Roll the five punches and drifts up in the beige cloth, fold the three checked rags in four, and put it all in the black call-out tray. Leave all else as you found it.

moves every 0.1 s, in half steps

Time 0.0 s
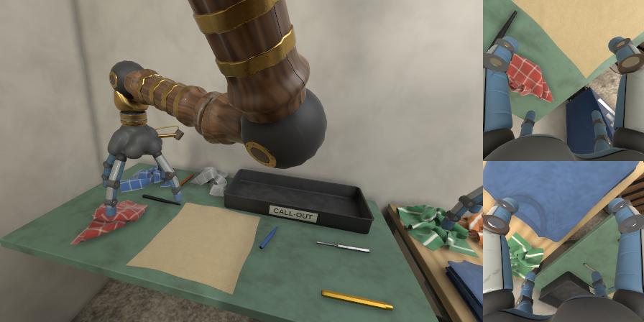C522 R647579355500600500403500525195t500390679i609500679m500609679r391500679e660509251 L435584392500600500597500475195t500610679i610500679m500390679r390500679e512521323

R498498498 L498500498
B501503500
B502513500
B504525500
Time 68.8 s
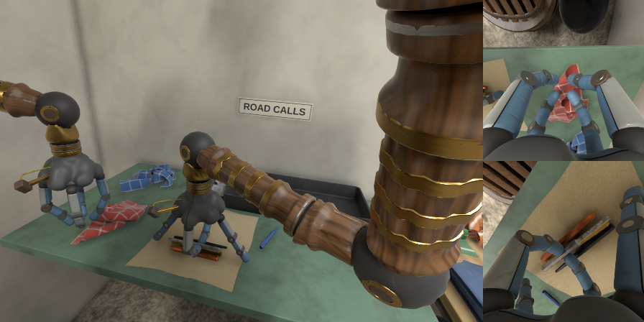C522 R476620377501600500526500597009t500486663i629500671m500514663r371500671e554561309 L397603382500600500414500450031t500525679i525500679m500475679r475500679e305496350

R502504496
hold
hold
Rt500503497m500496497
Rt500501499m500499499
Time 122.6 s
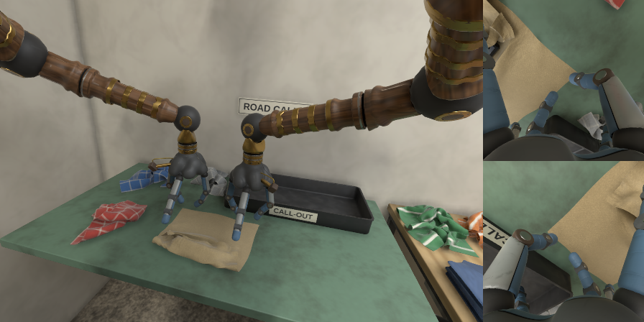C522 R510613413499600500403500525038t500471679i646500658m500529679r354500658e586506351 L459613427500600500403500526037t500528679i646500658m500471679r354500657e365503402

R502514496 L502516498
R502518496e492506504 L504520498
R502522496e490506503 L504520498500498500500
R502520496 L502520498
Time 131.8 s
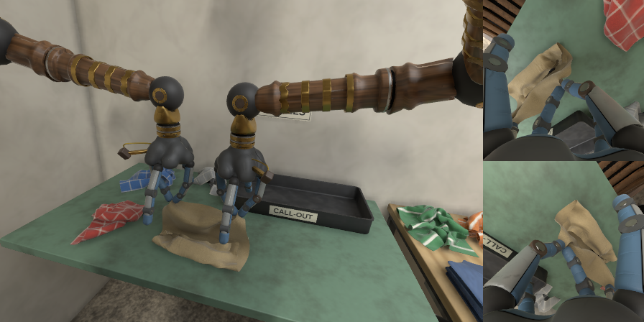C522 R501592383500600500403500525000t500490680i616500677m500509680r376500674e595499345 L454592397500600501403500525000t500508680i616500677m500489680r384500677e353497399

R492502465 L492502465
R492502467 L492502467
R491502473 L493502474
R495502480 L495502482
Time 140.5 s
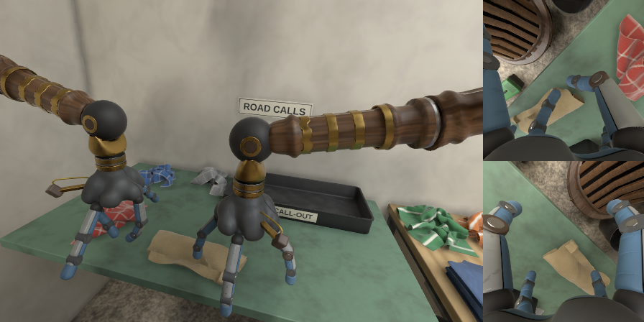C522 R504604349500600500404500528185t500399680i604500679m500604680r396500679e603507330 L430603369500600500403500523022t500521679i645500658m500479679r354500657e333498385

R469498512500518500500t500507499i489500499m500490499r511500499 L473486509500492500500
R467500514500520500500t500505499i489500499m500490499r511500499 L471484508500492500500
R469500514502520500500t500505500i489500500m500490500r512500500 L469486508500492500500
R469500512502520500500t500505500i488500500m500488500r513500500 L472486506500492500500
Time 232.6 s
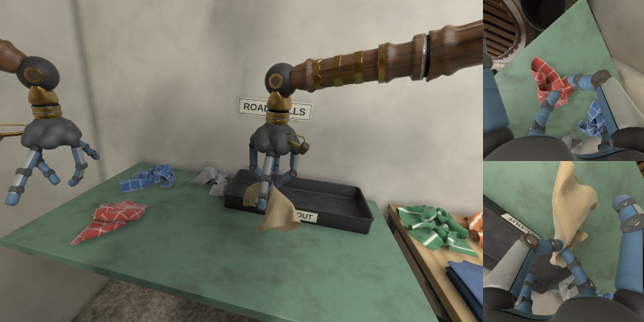C522 R524580401500600500404500529000t500486675i615500677m500504671r385500677e605483341 L376585401500600500400500508029t500525679i646500657m500476679r354500657e302456356

R527494512500524500500
R529494512500522500500
R527494514500520500500e504500494
R527494514500520500500e504500494
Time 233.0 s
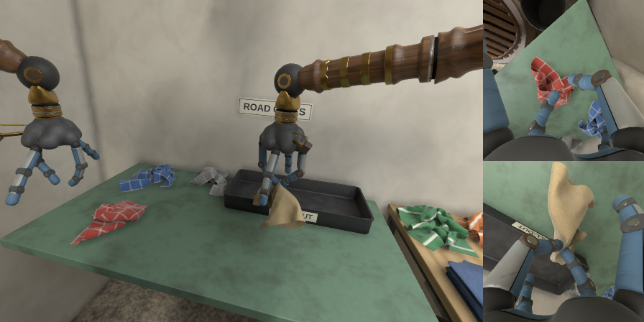C522 R530580405500600500411500545000t500486675i615500677m500504671r385500677e606484338 L376585400500600500400500508029t500525679i646500657m500476679r354500657e302456356

R527494514502520500500e502500496
R527496514502520500500e502502496
R527498514500520500500e500504498
R527500516500520500500e500504498
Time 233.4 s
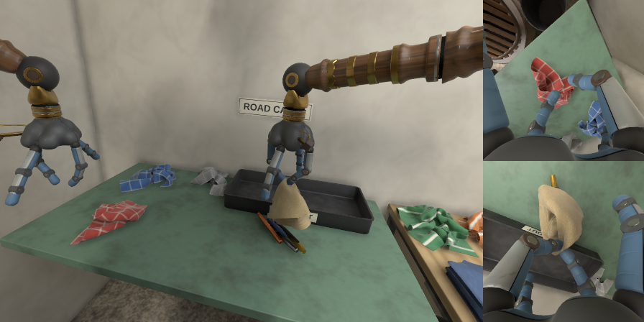C522 R535580408500600500418500557000t500486675i615500677m500504671r385500677e607485337 L376585400500600500400500508029t500525679i646500657m500476679r354500657e302456356

R527500516500520500500e500504498
R525504513500518500500e500506498
R525502513500518500500e500506498
R527500516502520500500e500504498
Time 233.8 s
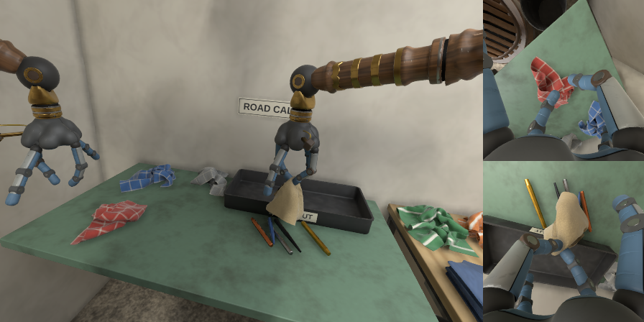C522 R541580412499600500428500570000t500486675i615500677m500504671r385500677e608485336 L376585400500600500400500508029t500525679i646500657m500476679r354500657e302456356

R527498518502520500500
R525498515500520500500
R527498516500520500500
R527500518500520500500
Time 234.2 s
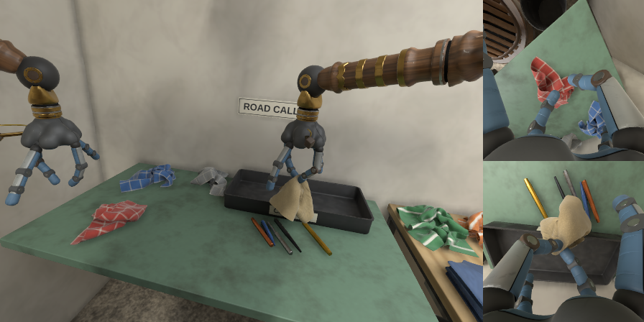C522 R547580417499600500440499580000t500486675i615500677m500504671r385500677e608486335 L376585400500600500400500508029t500525679i646500657m500476679r354500657e302456356

R525500517500520500500
R523498517502520498500
R525498517502522498500
R525498517500522500500
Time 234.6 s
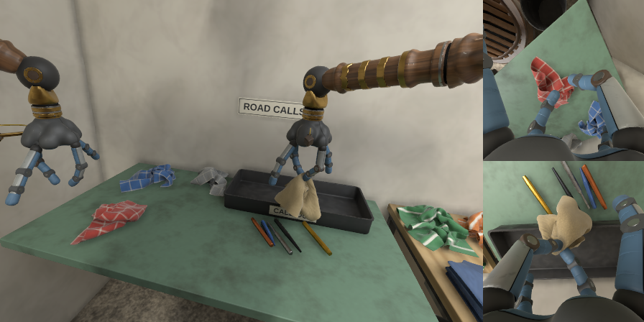C522 R552580421500600500454500589000t500486675i615500677m500504671r385500677e608487335 L376585400500600500400500508029t500525679i646500657m500476679r354500657e302456356

R523498517500522500500e493500510
R521498517500524500500e493498510
R521498517500524500500
R519500515502522500500
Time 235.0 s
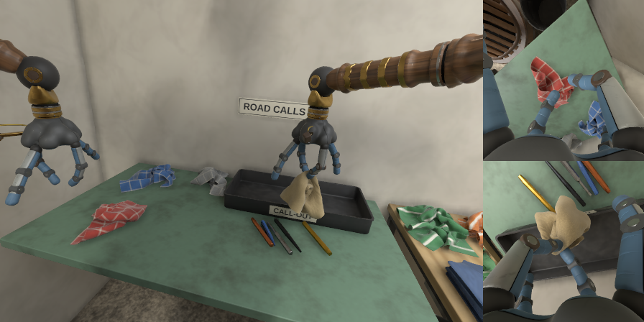C522 R556580426500600500471500596000t500486675i615500677m500504671r385500677e607487336 L376585400500600500400500508029t500525679i646500657m500476679r354500657e302456356

R517498515502522500500
R517498517502522500500
R517498519502518500500
R519500521504514500500
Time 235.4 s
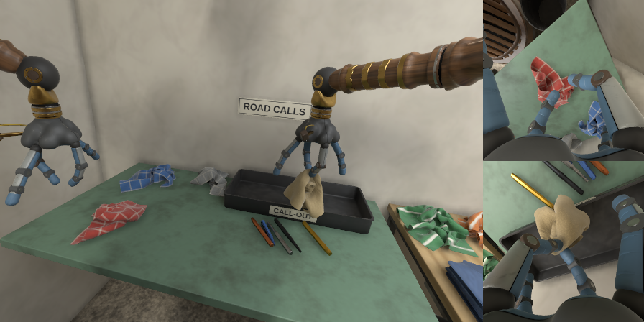C522 R560580430499600501486499599000t500486675i615500677m500504671r385500677e606489337 L376585400500600500400500508029t500525679i646500657m500476679r354500657e302456356

R519498521504514500500
R521498521504514498500e491498514
R519500521504514498500e491496514
R519500521504516500500
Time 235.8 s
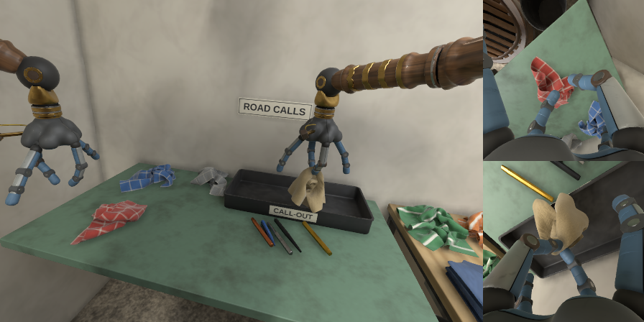C522 R564581436500600504497496600000t500486675i615500677m500504671r385500677e605489339 L376585400500600500400500508029t500525679i646500657m500476679r354500657e302456356

R519500523506516500500
R519500523506516500500
R517500523504518500500
R517500523504518498500
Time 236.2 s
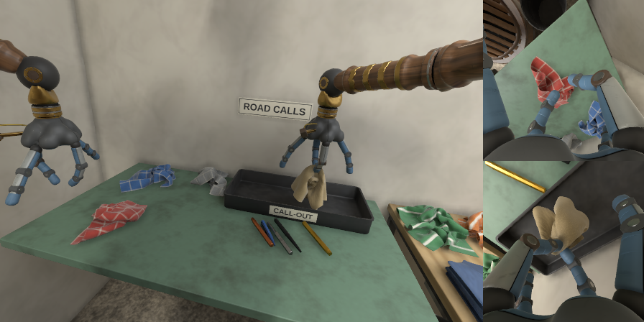C522 R568581442501600507510493599000t500486675i615500677m500504671r385500677e603490340 L376585400500600500400500508029t500525679i646500657m500476679r354500657e302456356

R515502523506520498500
R513502523506520500500
R511500517506516500500e491500512
R505498510504510500500
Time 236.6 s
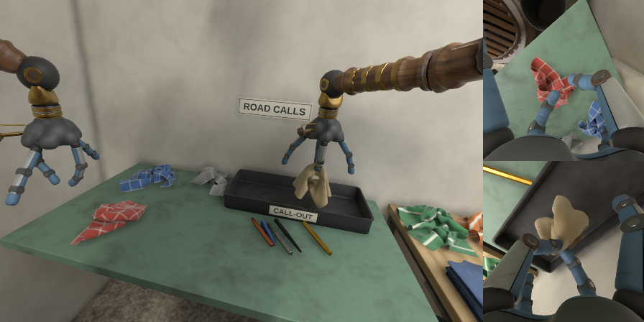C522 R570582446502600510522490597000t500486675i615500677m500504671r385500677e602491342 L376585401500600500400500508029t500525679i646500657m500476679r354500657e302456356

R504498504502506500500
hold
hold
hold
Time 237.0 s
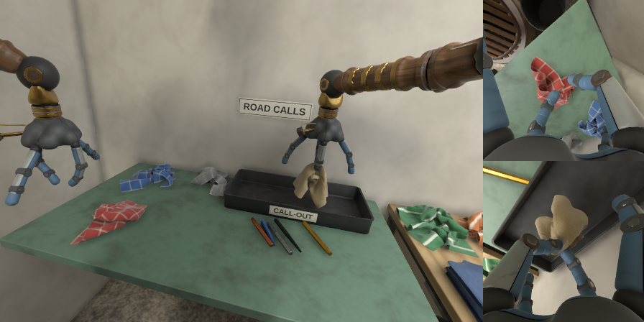C522 R571581447502599510525490596000t500486675i615500677m500504671r385500677e601490342 L376585400500600500400500508029t500525679i646500657m500476679r354500657e302456356

hold
hold
hold
hold
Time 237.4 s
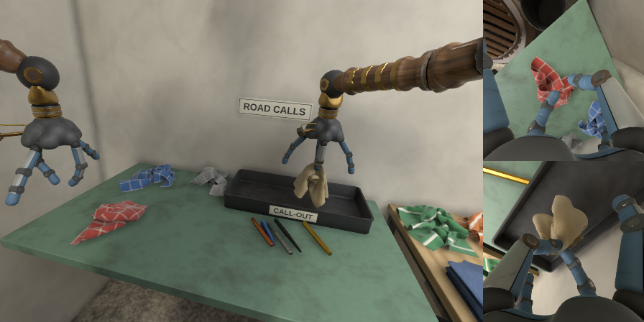C522 R571582447502599510525489596000t500486675i615500677m500504671r385500677e601490342 L376585400500600500400500508029t500525679i646500657m500476679r354500657e302456356

hold
hold
hold
hold
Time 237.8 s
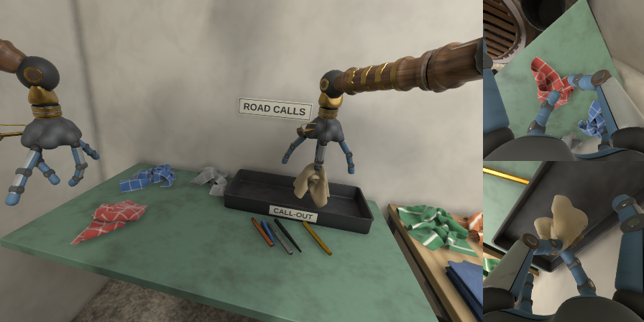C522 R571582447502599510525489596000t500486675i615500677m500504671r385500677e601490342 L376585400500600500400500508029t500525679i646500657m500476679r354500657e302456356

hold
hold
hold
hold
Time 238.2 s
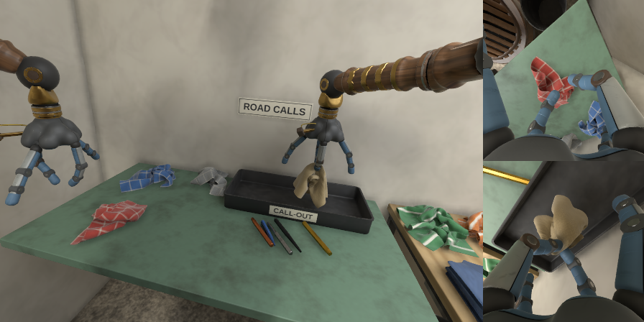C522 R571582447502599510525489596000t500486675i615500677m500504671r385500677e601490342 L376585400500600500400500508029t500525679i646500657m500476679r354500657e302456356

hold
hold
hold
hold
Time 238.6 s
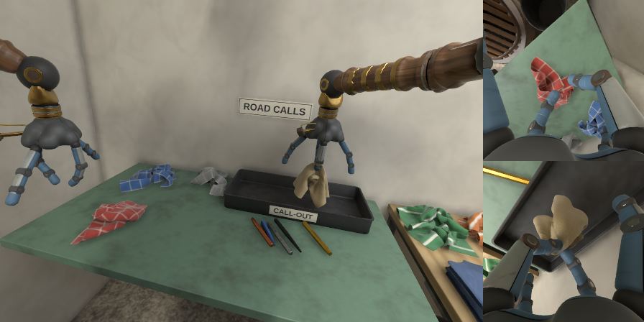C522 R571582447502599510525489596000t500486675i615500677m500504671r385500677e601490342 L376585400500600500400500508029t500525679i646500657m500476679r354500657e302456356

hold
hold
hold
hold
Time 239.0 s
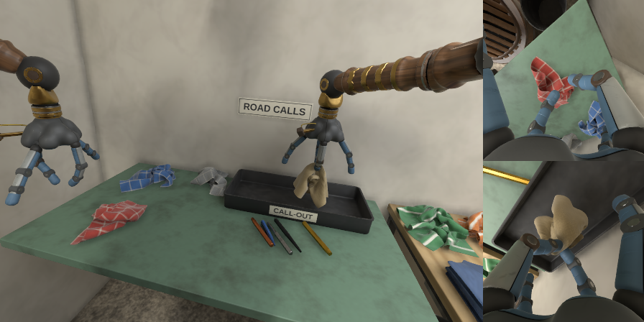C522 R571581447502599510525489596000t500486675i615500677m500504671r385500677e601490342 L376585400500600500400500508029t500525679i646500657m500476679r354500657e302456356

hold
hold
hold
hold
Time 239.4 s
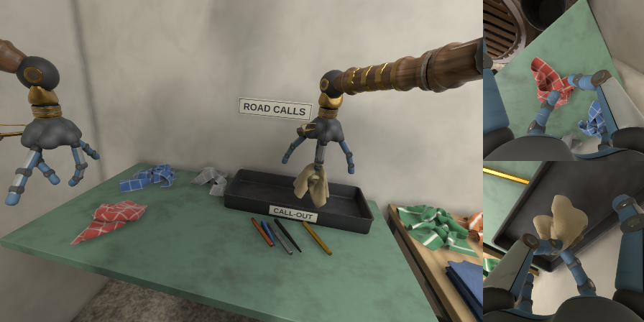C522 R571582447502599510525489596000t500486675i615500677m500504671r385500677e601490342 L376585400500600500400500508029t500525679i646500657m500476679r354500657e302456356

hold
hold
hold
hold
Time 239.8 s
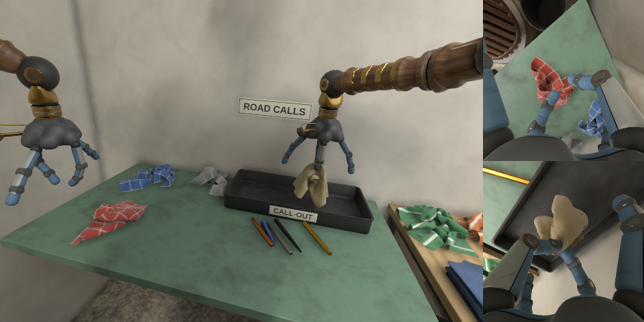C522 R571581447502599510525489596000t500486675i615500677m500504671r385500677e601490342 L376585400500600500400500508029t500525679i646500657m500476679r354500657e302456356

hold
hold
hold
hold
hold
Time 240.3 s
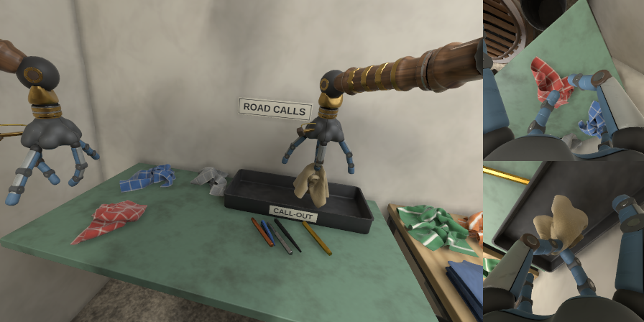C522 R571581447502599510525489596000t500486675i615500677m500504671r385500677e601490342 L376585400500600500400500508029t500525679i646500657m500476679r354500657e302456356

R500486496
R500472496498500500500
R498456492494500502500
R493446488492500504500
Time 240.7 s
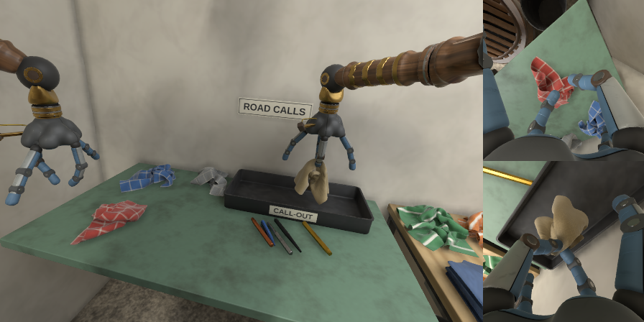C522 R570576446502600508525492597000t500486675i615500677m500504671r385500677e602488342 L376585400500600500400500508029t500525679i646500657m500476679r354500657e302456356

R489444479490500501500e499468514
R482452471488500501500e499470510
R468470470490500501500e495486510
R456490471e494500508
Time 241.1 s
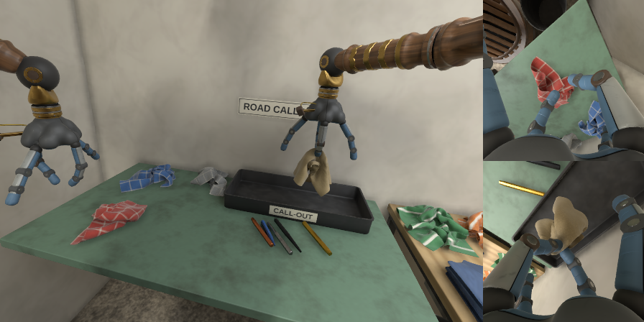C522 R567567442501600502525498597000t500486675i615500677m500504671r385500677e603482343 L376585400500600500400500508029t500525679i646500657m500476679r354500657e302456356

R445500477e489506511
R443500483e485506515
R441500485e483504519
R441500485
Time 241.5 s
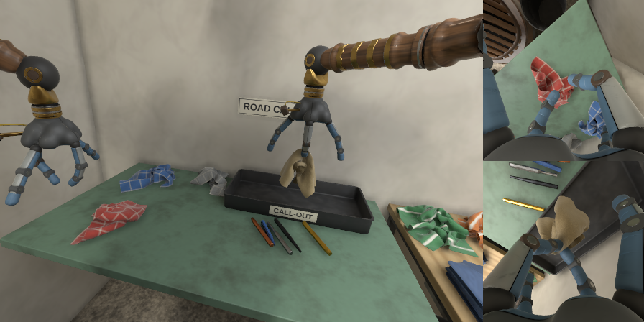C522 R555567438501600501525499597000t500486675i615500677m500504671r385500677e601483345 L376585400500600500400500508029t500525679i646500657m500476679r354500657e302456356

R441500487
R441500487500500502500
R443500487
R443498487e479502523
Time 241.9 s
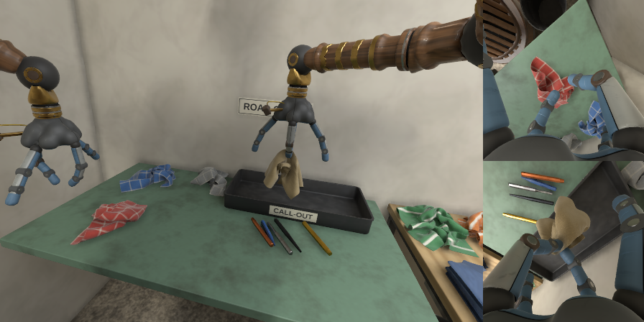C522 R540567435500600500525499597000t500486675i615500677m500504671r385500677e598485348 L376585400500600500400500508029t500525679i646500657m500476679r354500657e302456356

R441498487e477500525
R441500487e475502525
R441500487
R443500487
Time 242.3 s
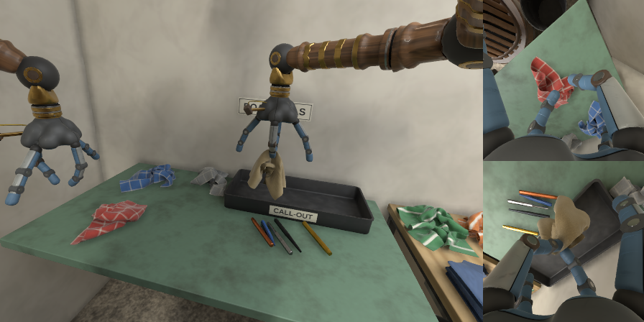C522 R528567433500600500525499597000t500486675i615500677m500504671r385500677e593485353 L376585400500600500400500508029t500525679i646500657m500476679r354500657e302456356

R443500485
R443500485
R441500485e468504526
R441500485e468502526
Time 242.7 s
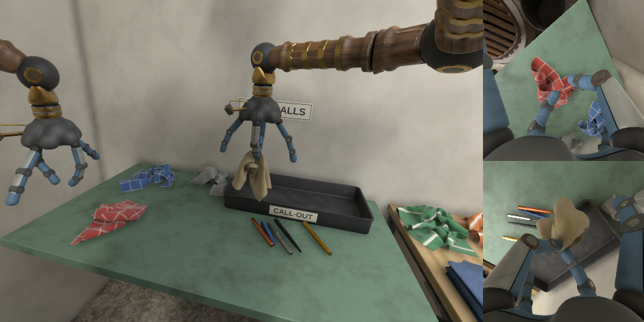C522 R513567430500600500525500597000t500486675i615500677m500504671r385500677e588486357 L376585400500600500400500508029t500525679i646500657m500476679r354500657e302456356

R443500485e467508524
R443502483e467510522
R443504481e467508522
R445508481e467512520
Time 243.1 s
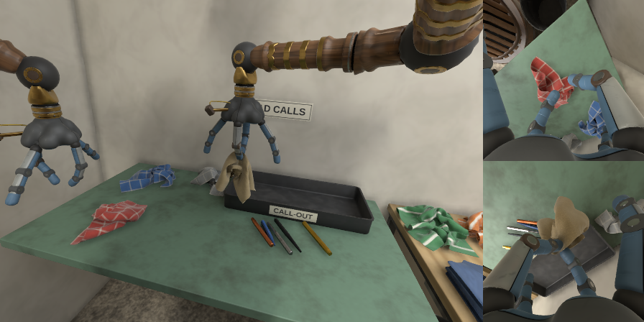C522 R500568427500600500525500597000t500486675i615500677m500504671r385500677e581488362 L376585400500600500400500508029t500525679i646500657m500476679r354500657e302456356

R445512483e465512520
R445516483e463514520
R447522483e461516520
R449526485
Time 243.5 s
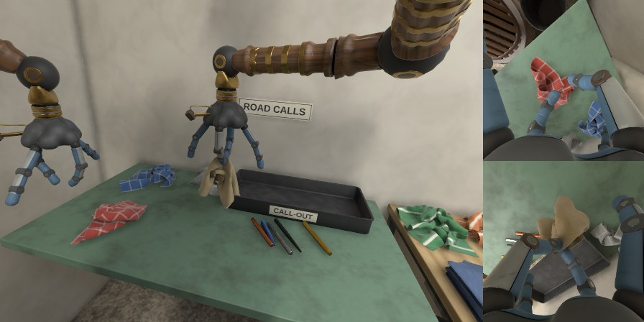C522 R487572423500600500525500597000t500486675i615500677m500504671r385500677e574491366 L376585400500600500400500508029t500525679i646500657m500476679r354500657e302456356

R453530485
R455532481
R457536478
R463540474
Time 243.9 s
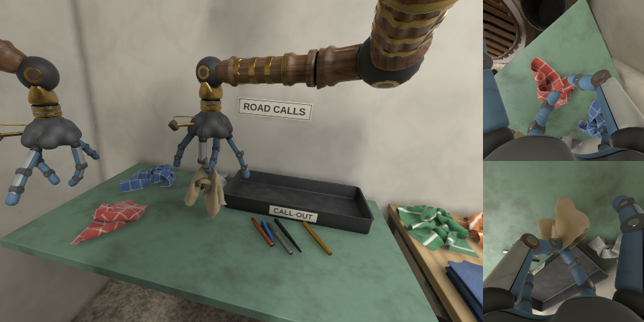C522 R478579421500600500525500597000t500486675i615500677m500504671r385500677e567496368 L376585401500600500400500508029t500525679i646500657m500476679r354500657e302456356

R474542468e480522501
R484542463
R490542459
R490544457
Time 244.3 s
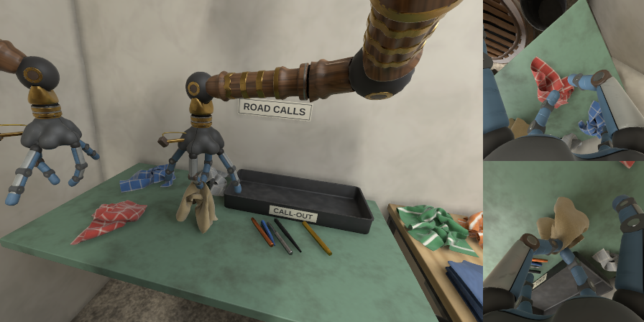C522 R472588414500600500525500597000t500486675i615500677m500504671r385500677e564502367 L376585401500600500400500508029t500525679i646500657m500476679r354500657e302456356

R492544460
R492544460e494524492
R490542457
R490540455
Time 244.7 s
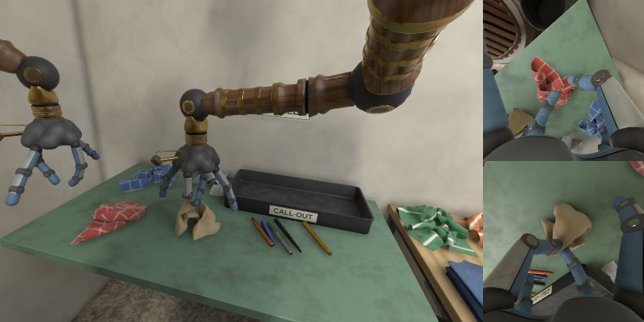C522 R470600404500600500525500597000t500486675i615500677m500504671r385500677e564508364 L376585400500600500400500508029t500525679i646500657m500476679r354500657e302456356

R491540453
R489538453
R489538451e492524492
R491536451e492520492
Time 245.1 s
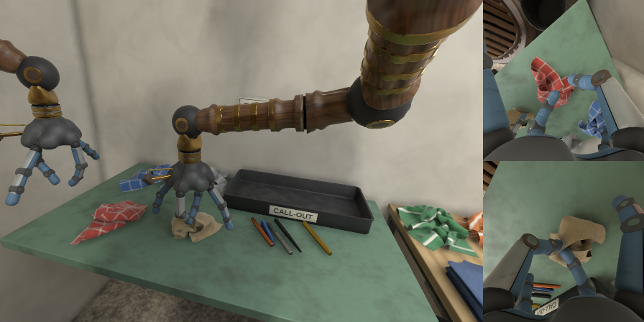C522 R467608395500600500525500597000t500486675i615500677m500504671r385500677e563514361 L376585400500600500400500508029t500525679i646500657m500476679r354500657e302456356

R489534449e493524490
R489530451e493524488
R492524460e493520490
R496514472e494512494
